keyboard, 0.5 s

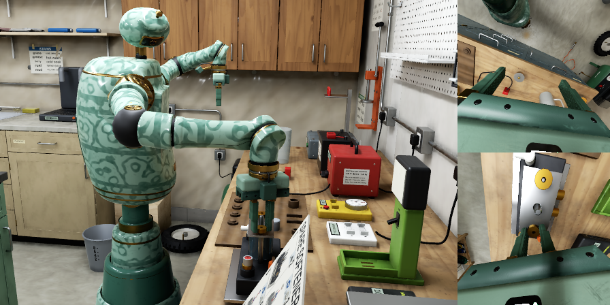R 79 398 908, 0 100 0, 96 0 29, 23. L -41 232 1829, 0 100 0, -4 0 100, 110. Base. Camera 542, 0 24 97, 100 -1 0

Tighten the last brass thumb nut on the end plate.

R> z10
